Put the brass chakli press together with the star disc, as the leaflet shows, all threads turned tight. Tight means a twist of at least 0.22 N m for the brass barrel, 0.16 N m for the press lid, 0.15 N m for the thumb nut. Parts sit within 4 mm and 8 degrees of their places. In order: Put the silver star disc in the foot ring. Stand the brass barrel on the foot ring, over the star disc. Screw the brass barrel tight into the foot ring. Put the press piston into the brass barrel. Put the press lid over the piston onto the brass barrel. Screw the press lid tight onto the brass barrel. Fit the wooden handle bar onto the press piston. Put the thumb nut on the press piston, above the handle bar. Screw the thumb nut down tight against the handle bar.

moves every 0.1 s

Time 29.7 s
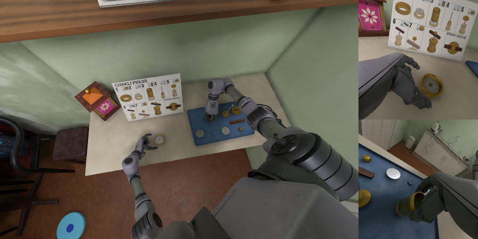C568 R558709337500600500500500400052t515513624i523578625m505581625r488543556l472540551e591635300 L456722292565569531550492414058t515504624i525404625m505457575r489460566l473463560e474652195

Rt500499500i500501500m500499500r500499500
Rm500501500
Rt499499500i500501500
R499501500t499499500i500501500m500501500
Rt499497500i500503500m500502500
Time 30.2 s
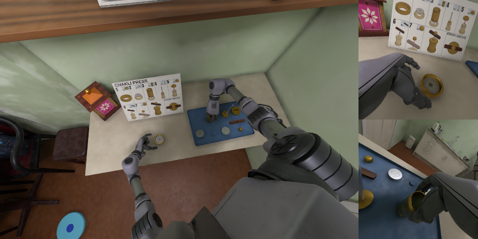C568 R558710338500600500500500400056t515511624i524581625m505583626r488542556l472540551e591634300 L456722292565570531550492414058t515504624i525404625m505457575r489460566l473463560e474652195

Rt500494500i501507500m500505500r500499503l500499502
Rt500495500i501508500r500499505l501498505
Rt500497500i500505500r500498508l501498506
Ri500501500r500499506l500499505
Rr500499505l500500504
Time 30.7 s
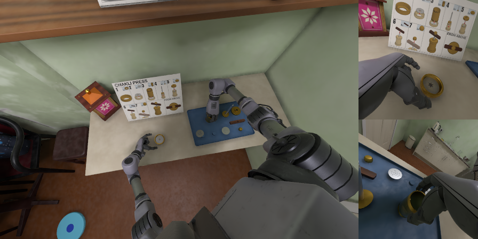C568 R558710338500600500500500400067t515506624i524588625m505588626r489540563l473538556e591634300 L456722292565570531550492414058t515504624i525404625m505457575r489460566l473463560e474652195

Rt500501500
Rl500500502
hold
hold
R499500500500501500500 L505505502
R498499501 L510509504
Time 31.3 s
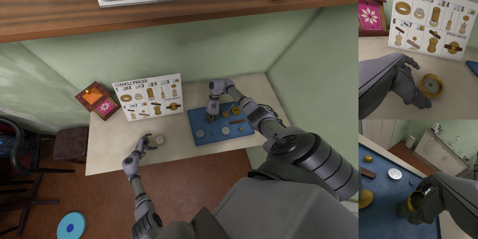C568 R558710337500600500499500400066t515506624i524588625m505588626r489540566l473538559e591634300 L457723292565569531550492414058t515504624i525404625m505457575r489460566l473463560e474652196

R499499501 L513510505
L512510505
L511510505
L510509505
L506506503
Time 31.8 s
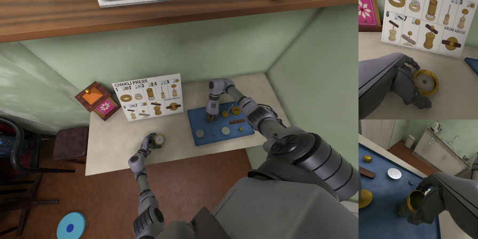C568 R558709338500600500499500400066t515506624i524588625m505588626r489540566l473538559e591634300 L463728295565569531550492414058t515504624i525404625m505457575r489460566l473463560e475651200

hold
hold
Rt500502500i500497500m500498500 Lt500497500i500504500
Rt500505500i499494500m500495500 Lt499493500i499507500
Rt500509500m500491500 Lt500491500i499510500
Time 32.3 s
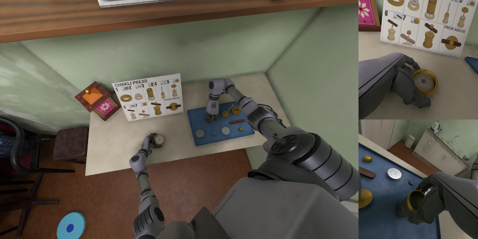C568 R558710338500600500499500400060t515509624i524584625m505585626r489540566l473538559e591634300 L464729295564570531550492414051t515499624i525409625m505457575r489460566l473463560e475651201

Rt500505500i499494500m500495500 Lt500489500
Rt500504500i500499500m500498500 Lt500494500i499507500
Rt500506500i500496500m500496499 Lt500499500i500502500
Rt501521497i499489499m500489497r500501498l500500498 Lt501486500i499516500m500500498r500500499l500500499
Rt503535492i499482498m500482495r500500497 Lt502470497i498530496m500500497r500500497l500500497
Rt503538490i498480497m500480495l500500497 Lt503459492i497540490m500500497
Rt503539489i498479497m500479495r500500497 Li497539490m500500497r500500497
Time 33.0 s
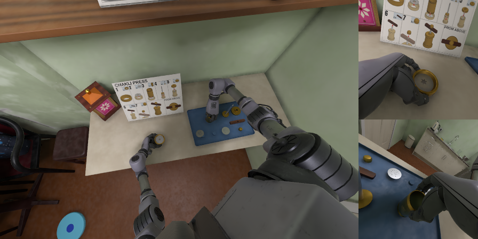C568 R558710338500600500499500400052t515514624i524581625m505581625r489540563l473538557e591634300 L464729295564570531550492414042t514493624i524415626m505457572r489460564l473463557e475651201

Rr500500497l500500498 Lt504459492m500500497r500500497l500500498
Rt504536490i498480497m500480495l500500498 Lm500500497l500500498
Rt504533491i499483497m500482495r500500497l500500498 Lt505460492m500500497r500500497l500500498
Rt504528494i499485498m500485497l500500498 Lt505461492m500500497r500500497l500500498
Rt503524495i499487498m500487497r500501497l500501498
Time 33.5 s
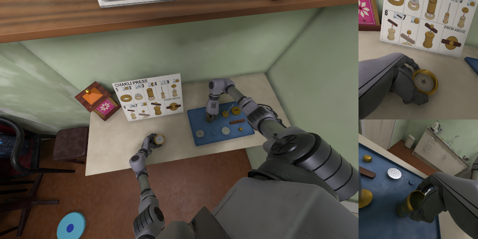C568 R558709338500600500499500400052t514514624i524580625m505581625r489540559l473538554e591634300 L464729295565569531550492414041t514492624i524415626m505457567r489460560l473463555e475651201

Rt503522496i499489498m500488497l500501498 Lt505462493i497537491m500500497r500499497l500499498
Rt502520497i499490499m500489498l500501498
R500500499t502519497m500490498r500501499
Rt502521497m500489498l500501499 Lt505463493i497536492m500499498r500499499l500499499
R501500499t502525495i499488498m500487497r500501499
Rt502529494i499486498m500486496r500501499l500501499
Rt503531493i499485498m500485496 Lm500499499r500499499l500499499
hold
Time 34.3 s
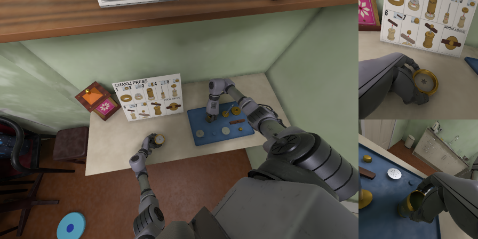C568 R558710338500600500499500400052t515513624i523580625m505580625r488543556l472540551e591634300 L464729295565569531550492414042t514492624i524415626m505455563r488458556l472461552e475651201

R491496496501500500500t503531493
R476488489504500500500
R462482482506500502500
R458479481506499503500t503528494i499486498m500486497
R456480481505499503500
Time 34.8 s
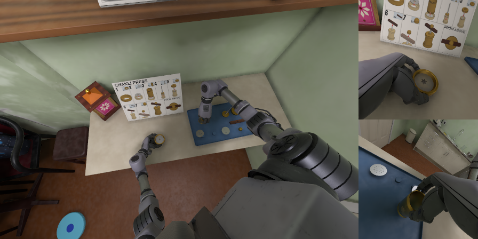C568 R542702330497600509500509400052t515514624i523580625m505580625r488543556l472540551e591638295 L464729295565569531550492414042t514492625i524415626m505455563r488457555l472460551e475651201

R455482481504499503500t502526495i499487498m500487497
R453483480503499504500
R454485480501499504500t502525495
R454488481500499504500i499488498
R453491480499498504500
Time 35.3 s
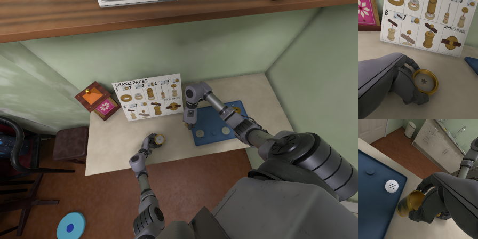C568 R516695319491599512501513401052t515513624i524580625m505580626r488543556l472540551e578645289 L464729295565569531550492414042t514492625i524415626m505455563r488457555l472460551e475651201

R453494480499498503500
R452496480498498502500
R452499481497498500500
R452501481496498500500
R452503480496498499500
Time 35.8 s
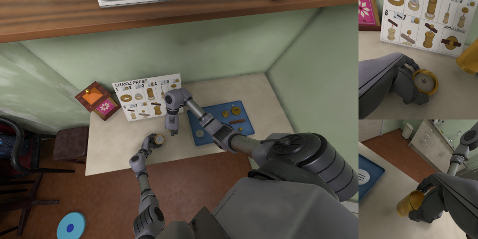C568 R490694308489599507505507400052t515514624i524580625m505580626r488543556l472540551e555649282 L464729295565569531550492414042t514492625i524415626m505455563r488457555l472460551e475651201

R452505479496498497500
R454506479496498495500
R459507481497498494500
R467509484498499495500
R479511490498499496500
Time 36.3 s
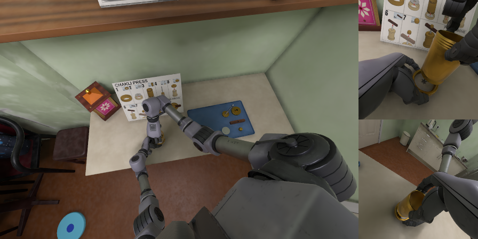C568 R469699297498600501508501400052t515514624i524580625m505580626r488543556l472540551e530644279 L464729295565570531550492414042t514492625i524415626m505455563r488457555l472460551e475651201

R490510495
hold
R500500500
hold
hold
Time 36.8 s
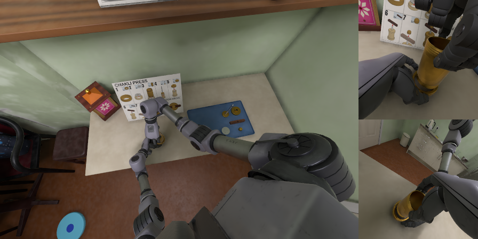C568 R468702297500600500509500400052t515514624i524580625m505580626r488543556l472540551e527642280 L464729295565569531550492414042t514492625i524415626m505455563r488457555l472460551e475651201

hold
hold
hold
R499499501
hold
R499499501
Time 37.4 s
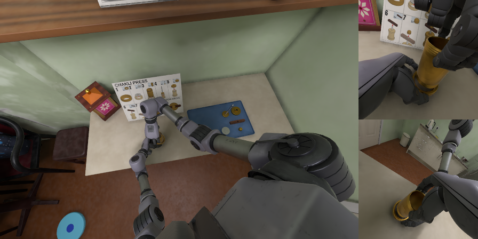C568 R467702297500600500509500400052t515514624i524580625m505580626r488543556l472540551e527642280 L464729295565569531550492414042t514492625i524415626m505455563r488457555l472460551e475651201

hold
hold
R499504500
R499510500
R499510500
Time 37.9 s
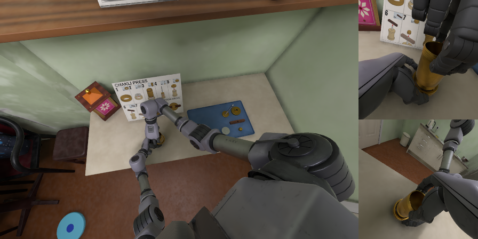C568 R467705297500600500509500400052t515513624i524580625m505580626r488543556l472540551e526641281 L464729295565569531550492414042t514492625i524415626m505455563r488457555l472460551e475651201

R500507501
R500506501
R500505500
R500502500
R499500500
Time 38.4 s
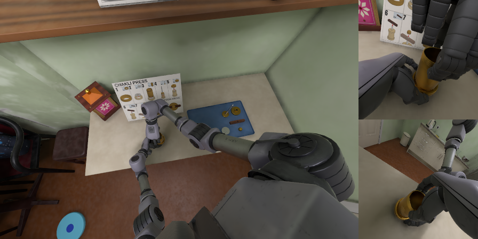C568 R467708297500600500509500400052t515514624i524581625m505580626r488543556l472540551e526641282 L464729295565569531550492414042t514492625i524415626m505455563r488457555l472460551e475651201

hold
Rt501526495i499487499
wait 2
R499500500500523500500t501522496i499488498m500488497
R499500499500547500500t500520497i500490499m500490498
R501501499500555500500t500518497i500491499m500491498 Lt506463493i497537491
R500502499500556500500t500513499i500494500m500493499
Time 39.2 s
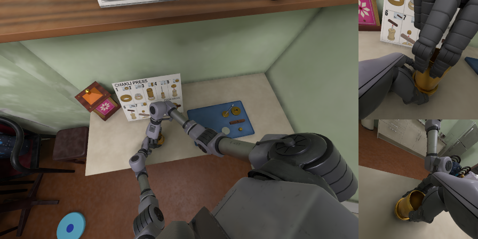C568 R467708297500600500456500410052t515513624i524580625m505580626r488543556l472540551e537648276 L463729295565569531550492414042t514492624i524415626m505455563r488457555l472460551e475651201

R500501500500556500500t500505500i500498500m500498500
R499501500501555500500t501500500i500501500m500501500
R499501500501556500500
R500501499501554501500t500500499i500501500m500502500
R500501498500541501500t501500500i500501500m500502500
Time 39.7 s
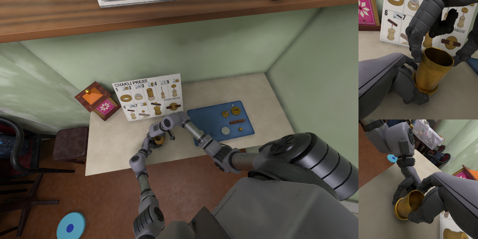C568 R467708297500600500400500491056t515510624i524582625m505581626r488543556l472540551e556655257 L464729295565569531550492414042t515492625i524415626m505455563r488457555l472460551e475651201

R499500499500526501500t501498500i500503500m500504500
R499500501501510500500t501495500i500505500m500505500r500499503l500499503
R500501499501495499500i500503500m500503500r500499505l500499504
R500501499500474499500t500498500r500499505l500499504
R500501501500455500500t500501500r500499506l500499505
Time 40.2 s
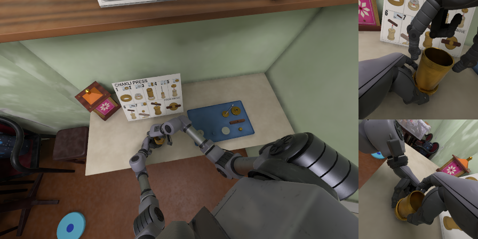C568 R467708296501600500400501498065t516506624i524586625m505586626r488542560l473539554e556655255 L464729295565569531550492414042t515492625i524415626m505455563r488457555l472460551e475651201

R500499502500445500500r500499505l500499504
R500499501500444500500r500499504l500499504
R500499501499444500500r500499503 L500500500
R500500501499444500500t499503500i500498500m500498500
R500499500499443500500t499506500i500495500m500495500r500500501
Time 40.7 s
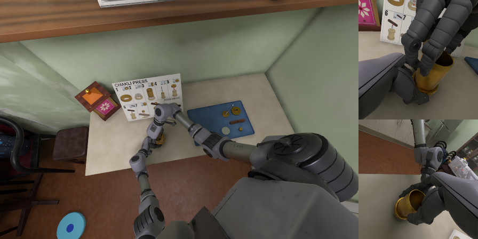C568 R467708297500600501449501414063t515508624i524585625m505586626r489540566l473538559e540649275 L464729295565570531550492414042t515493625i524415626m505455563r488457555l472460551e475651201

R499499500499446499500m500495500
R500499500500461499500t500504500i500499500m500498499
R500499500500477499500t501507500i500497500m500498499r500500498l500500499
R501500500499493499500t501511499i500494500m500496499r500500497l500500497
R500499500499505500500
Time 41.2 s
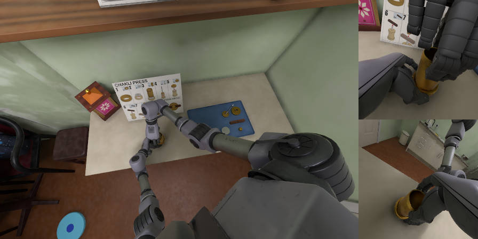C568 R467708297500600500507500400054t515513624i524583625m505582625r489540565l473538558e526641282 L464729295565570531550492414042t515493625i524415626m505455563r488457555l472460551e475651201

R500500500500527500500t500511499i499492499m500494499r500500497
R500500499500546500500m500494499r500500497l500500498
R501500499500553500500l500500498
R500500499500555500500t501510500i500495500m500496500r500500497l500500498
R500500499500554500500t501509500i500496500m500497500l500501498
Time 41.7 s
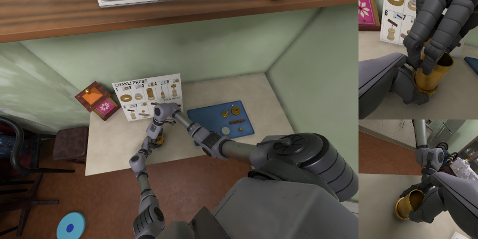C568 R467708297501600500435501424053t514513624i524581625m505580625r489540561l473538555e543650273 L464729295565569531550492414042t515492625i524415626m505455563r488457555l472460551e475651201

R500500499500556501500t501508500i500497500m500498500r500501497l500501498
R500501499501557501500t501507499
R499500499501553501500t501505500i500498500m500499500r500501499
R499500499500538501500t501502500i500499500r500500501
R499500499500521501500t501500500i500501500m500501500r500499501l500500501
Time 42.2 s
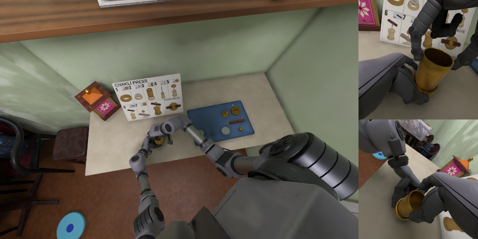C568 R467708297500600499400500508055t513511625i524581625m505581625r488541558l473539553e557655253 L464729295565569531550492414042t515492625i524415626m505455563r488457555l472460551e475651201

R499500500501506500500t501500500r500499501
R499501500501494499500t501500500i500502500m500501500
R499501500501474499500t501500500i500502500m500502500
R500501501500455500500t500498500i500504500m500503500
R500499502500445500500t500497500m500504500
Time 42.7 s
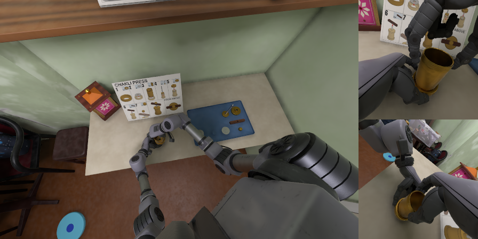C568 R467708297500600500402500478059t514509625i524584625m505583625r489540559l473539554e554655260 L464729295565569531550492414042t515493625i524415626m505455563r488457555l472460551e475651201

R500499502500444500500
R499500500499444500500t500499500r500500503l500499502
R500500501499444500500t501502500i500498500m500498500r500500507l500499506
R500499501499445500500t501505500i500495500m500495500
R500499500500447499500
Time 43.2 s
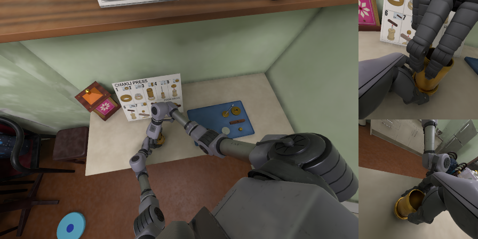C568 R467708297499600500469500405060t515509625i524584625m505584625r489540565l473537559e535646278 L464729295565570531550492414042t515492625i524415626m505455563r488457555l472460551e475651201

R499499500500461499500t500504500
R500499500499478499500t500502500
R501500500500493499500t500506500i500496500m500497500r500500498l500500498
R501500500500505500500t501510499i500494500m500495499r500500497
R500500500500526500500l500500497
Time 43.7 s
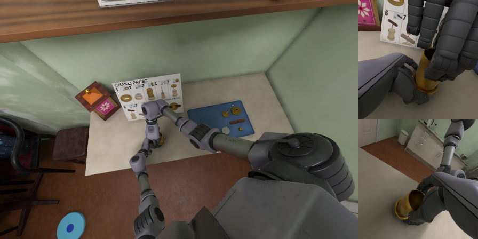C568 R467708297500600500503500400054t515512625i524582626m505581625r489540564l473538558e527641281 L464729295565570531550492414042t515492625i524415626m505455563r488457555l472460551e475651201

R501500500500545500500t501512499i499493500m500493499r500500497
R501500500500554500500t501511499r500500497l500500498
R501500499500556500500t501509499m500494499l500500498
R500501499500557500500t501508499i500495499m500496499r500500497l500500498
R500501499500555501500t501506499i500496499m500497499l500500498
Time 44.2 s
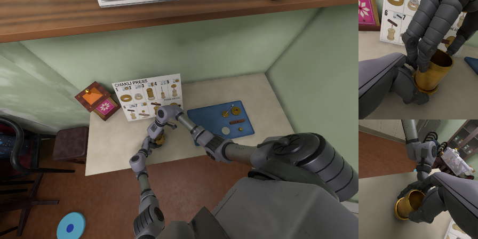C568 R467708297501600500421501439054t514511624i523580626m505579625r489540560l473538555e547652269 L464729295565569531550492414042t515492625i524415626m505455563r488457555l472460551e475651201

R500500499501556501500t502506500i500498500m500499500r500501498l500501498
R500500499501553500500t502504500i500499500l500501499
R500500499500538501500t501501500i500499500m500499500r500500501l500500501
R499500499500521501500t501500500i500499500m500499500
R499500499501507500500t500499500i500501500m500500499
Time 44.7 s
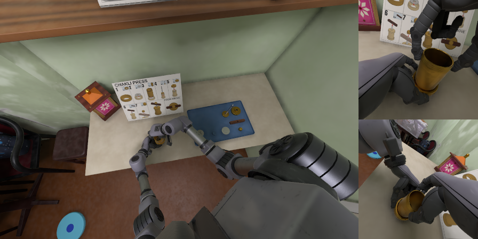C568 R467708297500600499401500513056t514510624i524581625m505580625r489541559l473538554e557656252 L464729295565569531550492414042t515492625i524415626m505455563r488457555l472460551e475651201

R500500500501498500500m500501500
R500500500t500499500i500502500
Rt500497500i500503500m500503500
Ri500504500m500504500
Rm500504500r500500501l500500501
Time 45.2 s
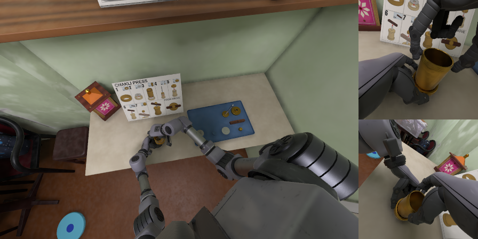C568 R467708297500600500401500511061t514507624i524584625m505583625r489540559l473538555e557656252 L464729295565570531550492414042t515492625i524415626m505455563r488457555l472460551e475651201

R500500500500496500500t501500500r500499504l500500503
R500500500500477499500r500499505l500500503
R500500501500456499500t501501500l500500503 Lt504463493i497536492
R500499502500446500500r500500503
R500499501499445500500
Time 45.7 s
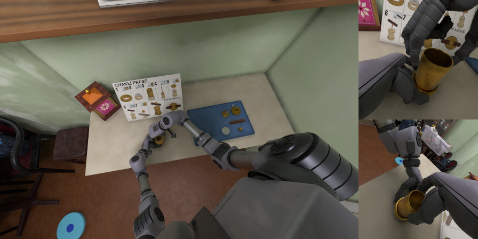C568 R467708297501600501409501458063t515507624i524586625m505585625r489539565l473538558e551654264 L464729295565570531550492414042t515492625i524415626m505455563r488457555l472460551e475651201

R499500500499445500500l500500501
R499499501499445500500t500502500i500498500m500498500
R500499500499445500500t500506500i500495500m500495500
R500499500499446500500
R500499500499460499500i500499500m500498500
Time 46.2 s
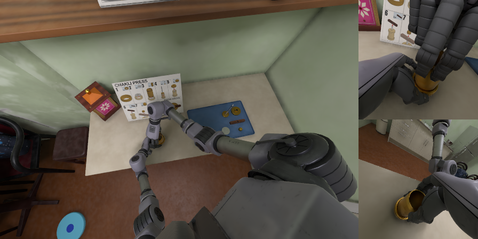C568 R467708297499600500488500401056t515511624i524582625m505582625r489540566l473538559e530643280 L464729295565570531550492414042t515492625i524415626m505455563r488457555l472460551e475651201

R500499500500478499500t500508500i500497500m500497500r500501498l500500498
R501499500500493499500t501512499i500494500m500495499r500500497
R500500499500506500500l500500497
R500500499500527500500t501511499i499493500m500493499r500500497
R500500499500545500500m500494499r500500497l500500498
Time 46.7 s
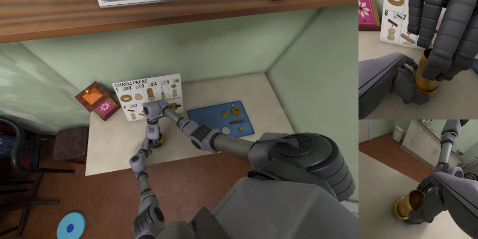C568 R467708297500600500489500401053t515513624i524582626m505581625r489540563l473538557e530643280 L464729295565570531550492414042t514492624i524415626m505455563r488457555l472460551e475651201

R501501499500554500500t501510499i500494499m500495499l500500498
R501501499500555500500t501509499i500496499m500496499r500500497l500500498
R500500499500555501500t501507499m500497499l500500498
R500500499500555501500t501507500i500497500m500498500r500501498l500501498
R500500499500556500500t501506500i500498500r500502499
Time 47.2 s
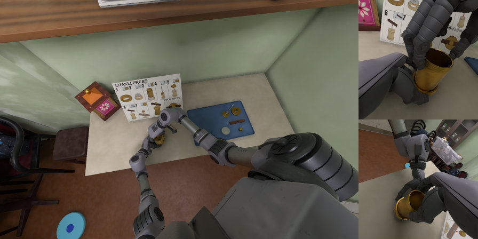C568 R467708297501600500410500457054t514512624i524581625m505580625r489540559l473538554e551654265 L464729295565569531550492414042t514492624i524415626m505455563r488457555l472460551e475651201

R500500499501552500500t501505500m500499500r500501500l500501500
R499500499501538501500t500502500i500499500m500499500l500500501
R499500499501522501500t501500500i500500499m500500499r500499501l500499501
R499500500501507500500t501499500i500501500m500501500
R500500499500494500500r500499500
